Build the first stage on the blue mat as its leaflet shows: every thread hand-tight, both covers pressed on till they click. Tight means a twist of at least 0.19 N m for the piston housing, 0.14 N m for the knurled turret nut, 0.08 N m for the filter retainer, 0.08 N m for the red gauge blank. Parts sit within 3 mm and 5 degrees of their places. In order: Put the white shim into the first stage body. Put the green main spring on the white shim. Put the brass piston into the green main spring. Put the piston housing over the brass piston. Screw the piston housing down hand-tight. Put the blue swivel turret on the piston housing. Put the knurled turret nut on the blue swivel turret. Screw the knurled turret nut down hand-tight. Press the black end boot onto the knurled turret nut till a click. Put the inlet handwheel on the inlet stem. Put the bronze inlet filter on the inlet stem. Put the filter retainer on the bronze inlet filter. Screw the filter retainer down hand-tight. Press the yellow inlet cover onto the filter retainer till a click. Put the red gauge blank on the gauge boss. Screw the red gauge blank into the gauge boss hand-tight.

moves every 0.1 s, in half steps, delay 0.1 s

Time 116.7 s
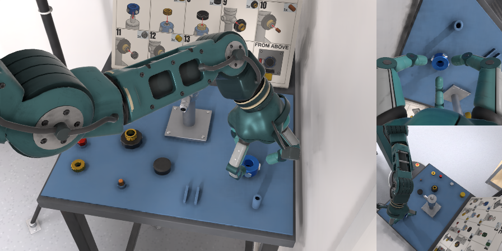C548 R529645357500600499400500509054t500465641i530518640m469518641e462571318

hold
hold
hold
R499510502t500501499m501500499
R498520503503500500500
R499524502
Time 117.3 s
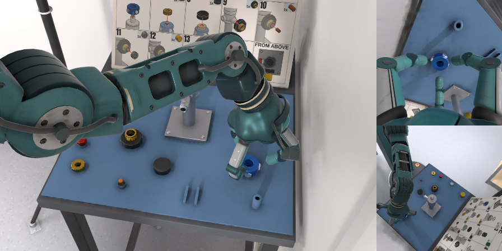C548 R529646357500600499400500509054t500465641i530518640m469518640e462570318

R498522499
R500518500
R499514502
hold
hold
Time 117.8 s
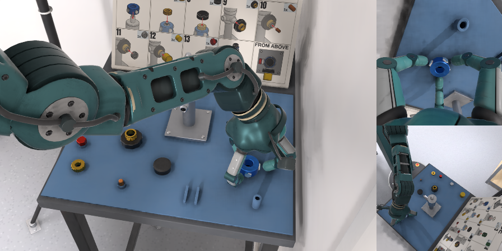C548 R528651357500600500400500509053t500466640i530518640m470517640e463569319

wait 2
Rt500504497i496498497m504498497
hold
Ri496498497m504498497
Rt500502499i497498499m503498499
Ri497498499m505497500
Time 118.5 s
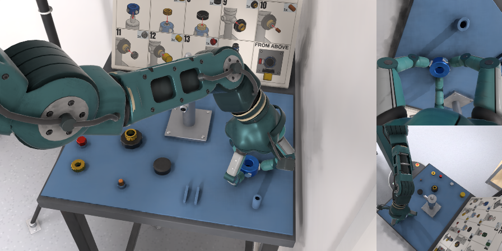C548 R528651357500600500400500509044t500469637i527515637m474515636e463569319

Ri495497499
Rt500502500i495497500m504497500
Ri500500499m505497500
Rt500503499i498499499m502499499
Rt500505498i495497497m504497497
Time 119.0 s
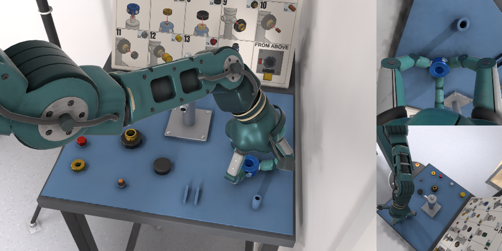C548 R528651357500600500400500509038t500471637i524514637m479512637e463569319

Rt500505497
Ri495497497
Rt500504498
hold
hold
R500486500
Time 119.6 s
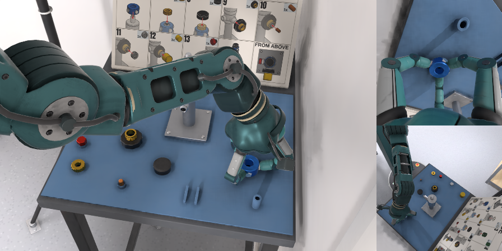C548 R528651357500600500400500509037t500471637i523513636m479512636e463569319

R500472500
R499454502501502498500
R495438506502502497500
R488422516508504493500
R480416525513506487500i495497497m505497497
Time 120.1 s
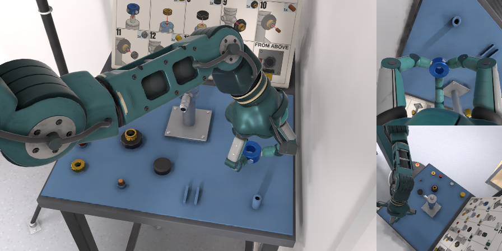C548 R528640358502600502401502511037t500471637i523513636m479512636e460573317

R473412537521510481500t500505498i494496497
R467408548526514477500t500506497m506496496
R465404554526516477500
R464404555521516483500
R457414555507510498500
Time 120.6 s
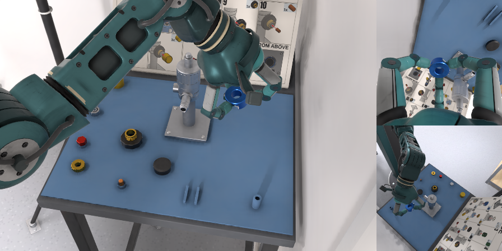C548 R520615370522595521404517524036t500472636i523513636m479512636e448580314

R445426553493502512500
R439450551476494524500
R437474547468488531500
R447492537472488526500
R462502526481492518500
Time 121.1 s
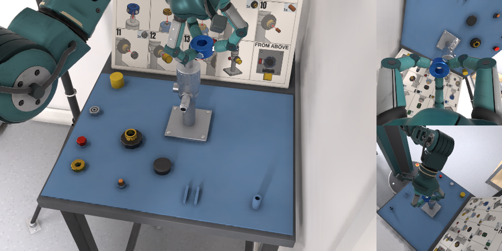C548 R505601383507600507402505520036t500472636i523513636m479512636e450570330

R477506513490496510500t500505498m505497498
R492504504t500504498i496497498m504498498
R499502502i496497498
R500500500502500501500
R500500500
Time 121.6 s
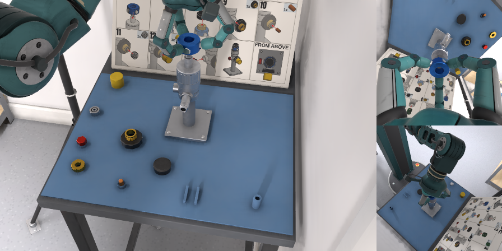C548 R500602385500600500402500517036t500471636i523513636m479512636e450566335

hold
R500502500
R499508502500498500500
R497516500500496500500
R497522500500496500500
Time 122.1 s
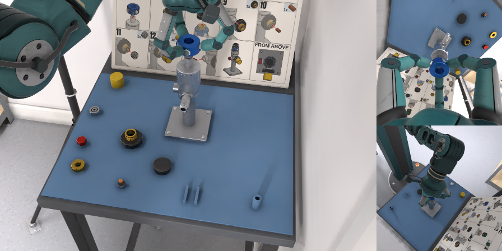C548 R500604386500600501401500516036t500471636i523513636m479512636e450566335

R500524500
R500526500
R500526500
R500522500
R500516500
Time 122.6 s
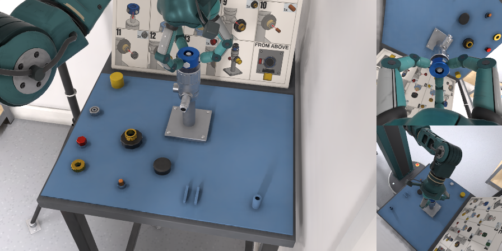C548 R500611386500600500401500515036t500471636i523513636m479512636e449568333

R500508500
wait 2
Rt500502499i498498499m502499499
Rt500501500i499500500m501500500
Rt500499500i501500500m499500500
Rt500498500i501501500m499501500
R500502500t500498500i502501500m498501500
Rt500497500i503502500m497502500
Rt500495503i506503503m493504503
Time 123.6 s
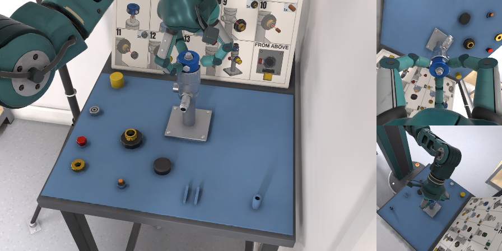C548 R500612386500600501401500515041t500469637i525514636m477513636e449568333

Rt500497502
Ri503502503
R500496500m498501501
R500488500e500488500
R500480500e500480500
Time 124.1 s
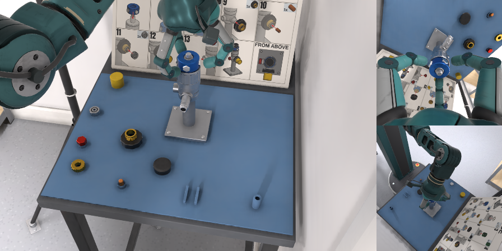C548 R500612386500600500401500515052t500466639i530517640m471517639e449568333

R500484500t500500501e500482500
hold
hold
hold
hold
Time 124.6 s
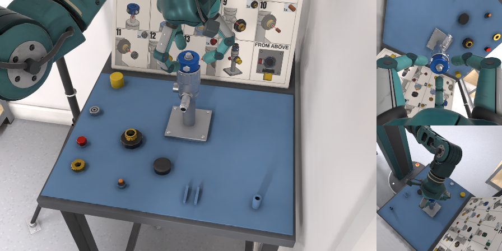C548 R500609385500600500401500515053t500466640i530517640m470517639e449565333

hold
hold
R500498500
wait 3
R494492495502500497500
R486486489509500495500
R474486482519502489500
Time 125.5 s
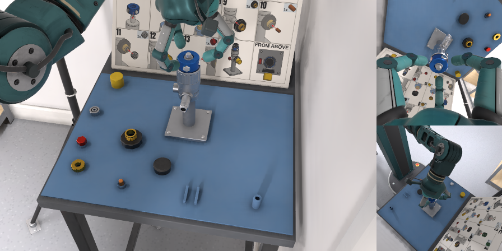C548 R499608385501600502401501515053t500466640i530517640m470517640e448566332

R461490472524502486500
R444502461526498483500
R431518455525492481500
R418540453515484484500
R410558452503476487500
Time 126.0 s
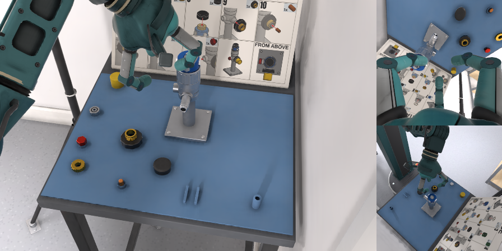C548 R486609377515596524402512513053t500466640i530517640m470517640e435581314

R408568455495472493500
R407574457488470499500
R410576459481470505500
R414576460473468512500
R423578465470468515500
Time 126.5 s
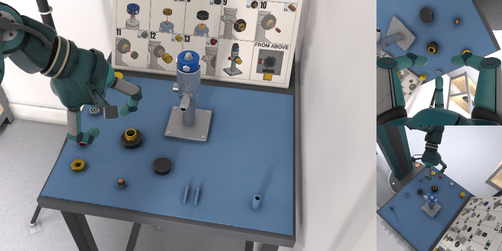C548 R459629363510598515402513482053t500466640i530517640m470517640e420589289

R432580469470472515500
R455568480479480511500
R476552489489490507500
R491534495
R498518499499498502500
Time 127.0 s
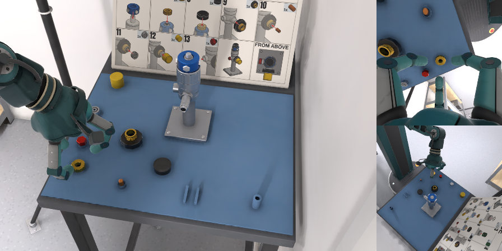C548 R448645358501600500406501466053t500466640i530517640m470517640e419589287

R502506501
hold
R500500500
hold
R500502500t500502498i498499497m502499497
R500510500t500505497i496497497m504498497
R500520500
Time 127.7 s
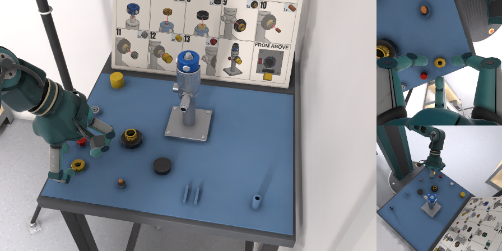C548 R448647358500600500406500465051t500466639i530517639m471517639e419589287

R500522500i496498499m504498499
R500522500502500501500i496498499m505497499
R500518500t500501500i496498500m504498500
R501514498i497498500
Rt500501500i499500500m500500501
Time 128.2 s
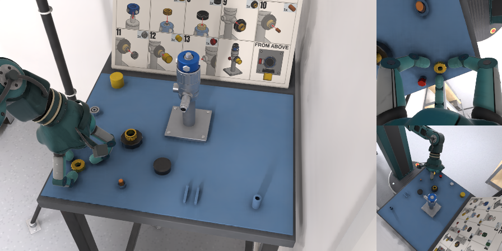C548 R448652358500600500406500465039t500471637i524514637m477513636e419589287

Rt500503499i497498499m502499499
Rt500505498i495497497m505497497
Rt500506497i493496496m507496496
Rt500505498
Rt500499502i503502502m496502502
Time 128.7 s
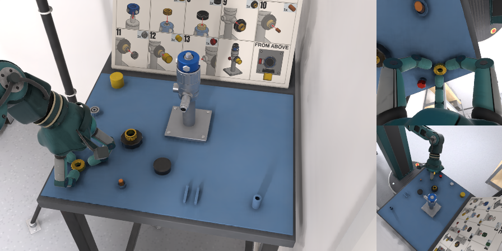C548 R448653358500600500406500465028t500476635i519511634m482511634e419589287

Ri505503503m494503503
Ri506503503m494503503
Rt500504501i497499501m503498501
Rt500506501m504498501
hold
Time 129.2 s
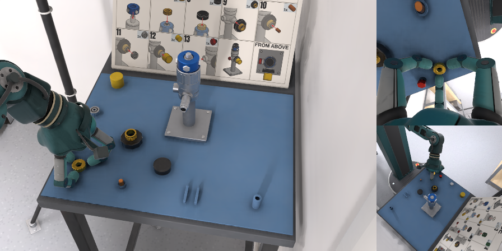C548 R448653358500600501406500465033t500476636i522512636m478513636e419589287

Rt500504500i496498500m505497500
Rt500503500i496498500
Rt500498500i499500500m501500500
Rt500500498i497498498m503498498
Rt500502497i496497496m505497496
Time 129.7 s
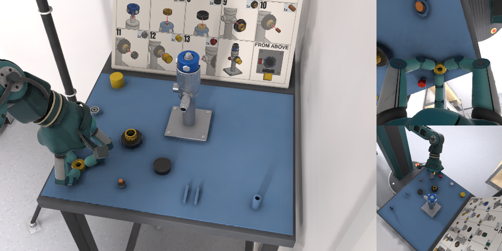C548 R448653358500600501406500465023t500481637i518510637m482510637e419589287

Ri496498497m504498497
R500502500t500503499i496497498m504497498
hold
hold
R500490500
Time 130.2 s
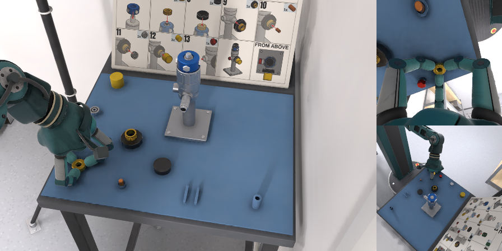C548 R448653358500600501406500465022t500481636i517510636m483510636e419589287

R502478501501502498500
R512466507507504495500
R523456513513508493500
R535440523521512489500
R546424532527516485500
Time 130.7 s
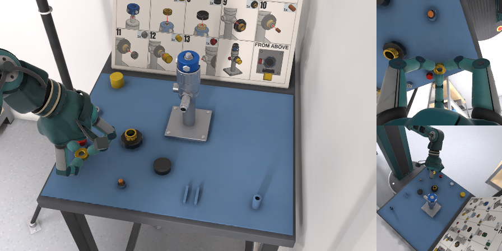C548 R451645360504600507405506470022t500481636i517510636m483510636e419589286

R554416538527514485500
R557412540523510487500
R561412543515502491500
R563412542505496494500
R569418542499492494500
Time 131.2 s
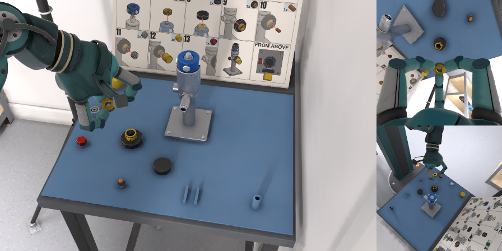C548 R467621371515595526404521480022t500481636i517510636m483510636e421589291

R573422543497488498500
R580436540488482503500
R589446539477476507500
R590466535471472510500t500502499i496496497m504497497
R582482529469472514500i496496497m504497497
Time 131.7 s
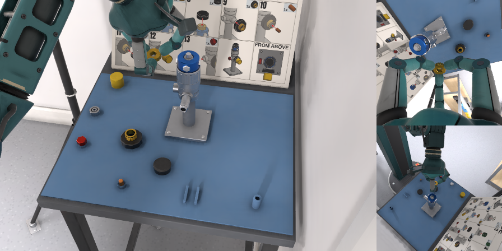C548 R488604382510598516409515462022t500481636i517510636m483510636e435582313

R560496517476478511500i496496497m504497497
R538502510487486507500i496496498m503497498
R519506505495492503500i497496498m503497498
R506506502497496500500i497496498m503497498
Ri497496497m503497498
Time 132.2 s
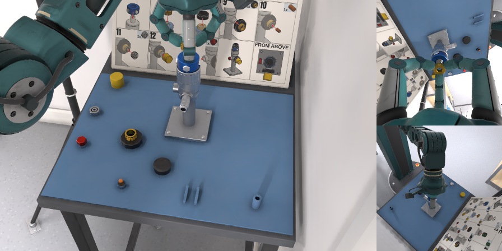C548 R500604385500600501415500447022t500481636i517510636m483510636e449570325

Ri496496497m503497498
Ri497496497m503497498
Ri497496498m503497498
R500502500i497496498m503497498
R500510500502500504500i497496498m503497498
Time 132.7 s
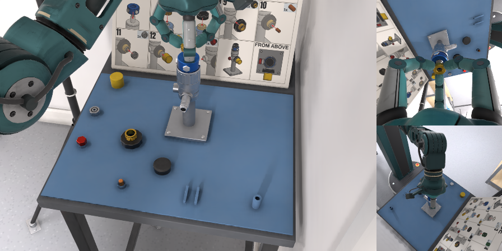C548 R500604385500600500415501447022t500481636i517510636m483510636e449570326

R499518502i497496498m503497498
R500518500502502504500i497496498m503497498
R500516500i497496498m503497498
R500510500500500500500i497496498m503497498
Ri497496497m503497498
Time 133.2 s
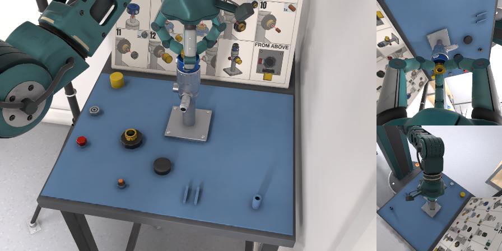C548 R500608385498600502415499448021t500482636i517510636m483510636e449571325

Ri497496498m503497498
Ri497496498m503497498
R499504502500506500500t500503499i495495498m504496498
R499502502500542500500t500506497i491492494m508493495
R499502502499582502500t500509495i488490491m512491492
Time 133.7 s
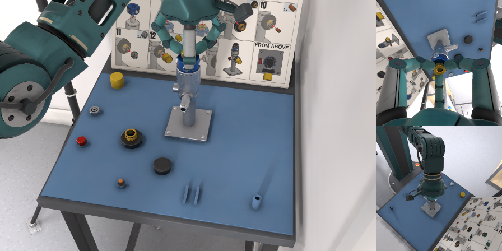C548 R500608385498600502409499458021t500482636i516509635m484509636e449570326

R500502503500600500500i488490491m512491491
R500500503500604500500i488490491m511491492
R499500504498604499500i488490492m511491492
R499500504498604499500i488490491m511491492
R499500504500604500500i488490491m511491492
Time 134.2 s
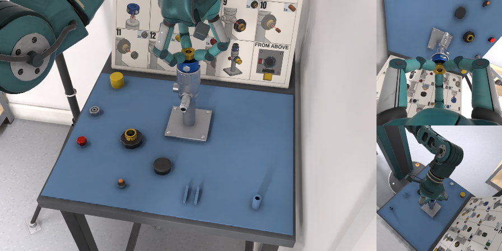C548 R500608385500600503409499540020t500482635i516509635m485509635e450563334

R499500504500604500500i488490491m511491492
R499500504497596500500i489490491m511491492
R501500506499588502500i489490491m511491492
R502500504500566500500i489490492m510491492
R500500503500532500500i489490492m510492492
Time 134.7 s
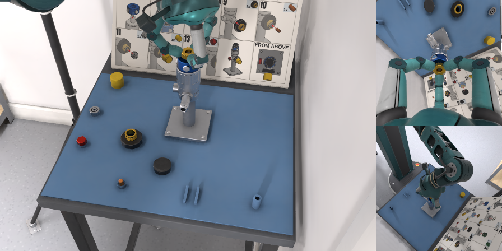C548 R500608385502600502472499596019t500482635i516509635m485509635e458545345

Ri489490492m510492492
Ri489490492m510491492
Ri489490492m510491492
Rt500504497i494495496m506495496
Rt500499500i499500500m501500500
Ri501500500m499500500
Rt500499500i501501500m499501500
R500500503500478500500t500498500i501501500m498501500
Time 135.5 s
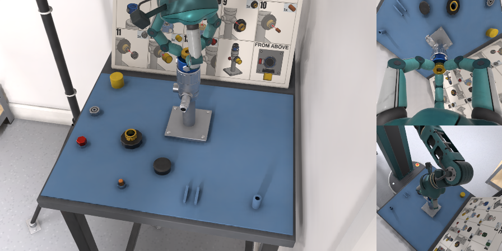C548 R500608385502600502479499598022t500480636i517510635m484509636e460541347

R500500503499442502500t500498500i502501500m498501500
R499502502499418502500t500497500i503501500m497501500
R500500500497410500500
R498500499497406500500i501500500
R498500499497406500500m499501500
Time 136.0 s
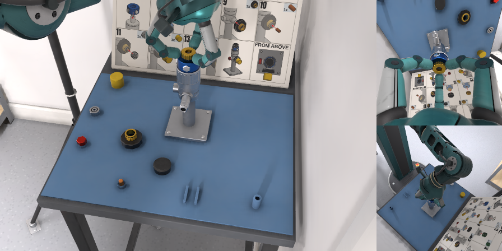C548 R500608386500600502433499574029t500477636i520512636m481511636e454553342

R500500497498406499500
R500500497500406500500i501500501
R500502497500406500500
R500500500500406500500m499500501
R501500498500406500500
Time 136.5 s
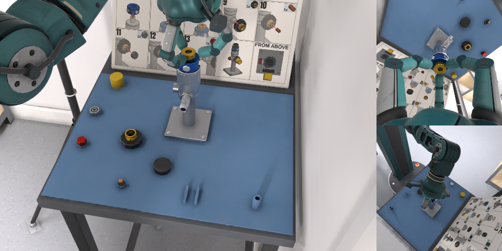C548 R500608386499600500400499495031t500476636i521512636m480512636e449567331

R501500498500408500500
R501502498501428498500
R500500500503464500500
hold
R500500500
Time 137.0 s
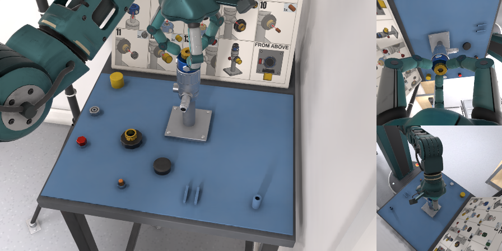C548 R500608386500600500426500433031t500476636i521512636m479512637e449571324

hold
Rt500505501i496498500m505497500
hold
Ri496497500
Rt500504500i500500499m501500500
R500500500500502500500i500500499m500500499
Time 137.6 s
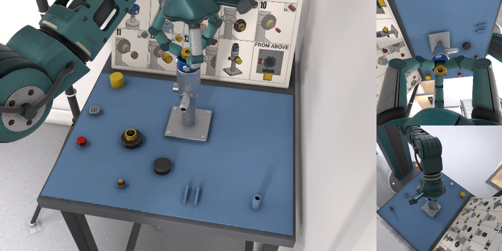C548 R500608386500600500425500434024t500481637i518510637m483510637e449571324

Rt500504499
R500500500499506502500t500502497i494496497m507496496
R498500499500512500500t500505495i489494494m511494493
R498500499498536499500t500506495i487493492m514492491
R500498500498570499500
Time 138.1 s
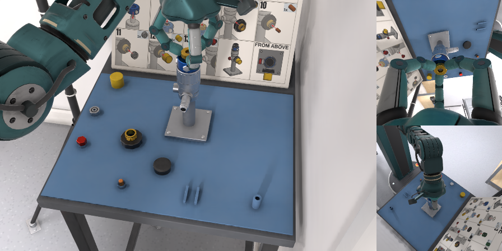C548 R500608386499600500422500437021t500483636i518510636m483510636e449571324

R500498500500594500500m512493492
R499498502500602500500t500508495i487493491m513493491
R499498502500604500500
R499498502500602500500m513493491
R499498502498602499500
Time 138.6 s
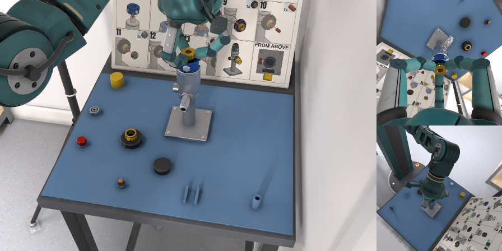C548 R500608385499600501401499514020t500483635i517510636m484509636e449565333

R498498503498602499500
R498498503500598500500
R499498504499590502500
R499498504499580502500
R499498504500548500500
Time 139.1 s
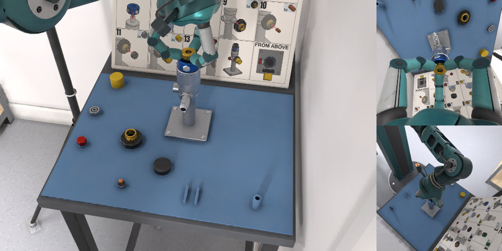C548 R501608385500600500450500587020t500483636i517510636m485509636e457548344

hold
hold
R499498504i488493492m512493492
Rt500504498i494496497m506497497
Rt500499500i499500500m501500500
Ri501500500m499500500
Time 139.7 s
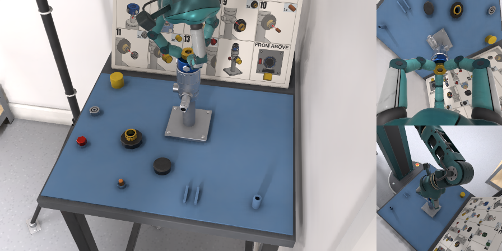C548 R500608385501600500470501595020t500483636i517510636m484509636e459541347

R499498504502492501500t500499499i501501499m499501499
R499500504502462501500t500498499i501501499m498501499
R499502502500430503500t500497499i502501499m497502499
R497502500499410502500t500497499i503502500m497502500
R497500500500400500500
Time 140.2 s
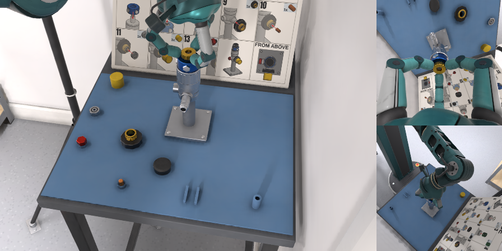C548 R500608386500600500439499579027t500478636i520511635m481511636e454553342

R498500499500394500500t500499500i501500500
R500500497500392500500t500499501i500500501m499501501
R501502498500394500500
R501502498500394500500
R501500498503392500500
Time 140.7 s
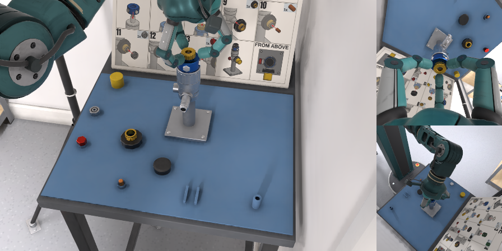C548 R500608386499600500400499503032t500476636i521512636m480512636e449566332

R500500497503394500500
R500500500501422498500
R500500500500464500500
hold
hold
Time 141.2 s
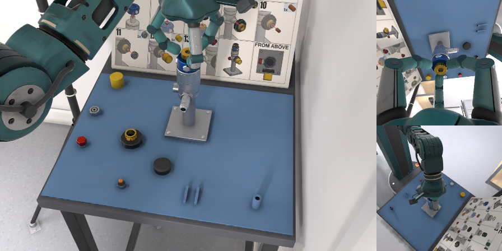C548 R500608386500600500425500433032t500476636i521512637m479512637e449571324

R500500500500500500500t500501500i499500500m501500500
Rt500505500i496497500m504497500
hold
Rt500504500i495497500m504497500
R500500500500502500500t500503500i500500499m500500499
